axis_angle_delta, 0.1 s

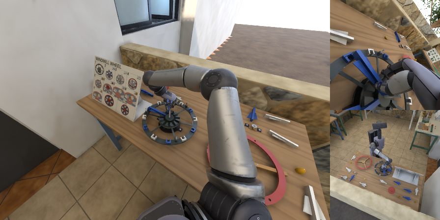R 521 -258 102, 1 2 -100, -45 -89 -3, 5, tips 13 27 105, 19 46 105, 6 44 105, -9 36 46. Base. Head -26 46. Camera 124 -37 535, 63 -30 -72, -43 -90 0

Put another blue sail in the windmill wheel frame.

position: 0.1 -0.1 -0.2; rotation: -0.34 0.22 0.91 1.1; gripper: 0.0; thumb: 0.0 1.5 -0.5; index: -0.1 -0.6 -0.2; middle: -0.1 -0.9 -0.5; ring: 0.0 0.0 0.0
base: 0.0 0.0 0.0
head: 0.1 0.0
